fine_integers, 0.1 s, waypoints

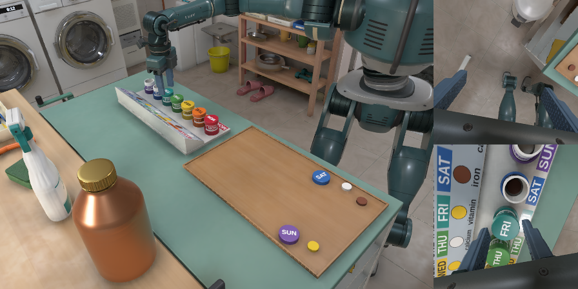R 258 -648 73, -1 -1 -100, -100 -7 1, 48. L 446 242 235, 0 0 -100, 0 -100 0, 110. Base. Camera 1046 -31 596, -69 -38 -62, -45 89 -5
25837,-64790,7306,22917,-21302,12,4782,44593,24244,23510,31412,22,-10,11000,0,0,0

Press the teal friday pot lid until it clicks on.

25816,-64800,6002,22874,-21266,112,4782,44593,24245,23466,31412,25,-12,11000,-10,6,2
